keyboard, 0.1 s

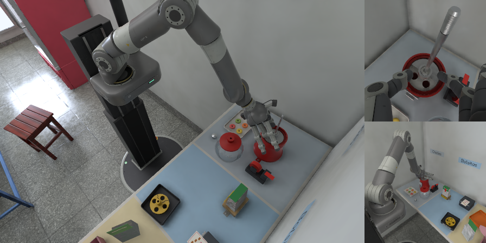R 335 837 562, 63 74 -25, -27 -9 -96, 54, tips 0 -40 176, 30 120 161, 0 38 178, -30 120 161. Base. Camera 1012, -8 79 61, 100 10 0

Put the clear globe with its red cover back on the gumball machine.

> a14 r10 w2 i1 j1 index 0 1 -1
